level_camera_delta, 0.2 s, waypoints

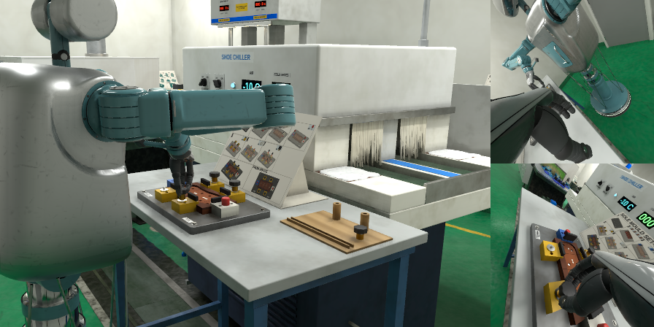R -171 357 1229, -1 100 -1, 23 1 97, 24, tips 15 27 124, 24 67 125, 6 66 125. L -498 289 1590, 0 100 0, -40 0 92, 64, tips 15 -7 124, 21 -87 126, 4 -86 125. Base. Camera 442, 0 23 97, 100 -1 0

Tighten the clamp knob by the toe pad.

R500500500500543499501t499499500i501501500m501502500 L500500500500500500501t500500500i500500500m500500500 B500500500
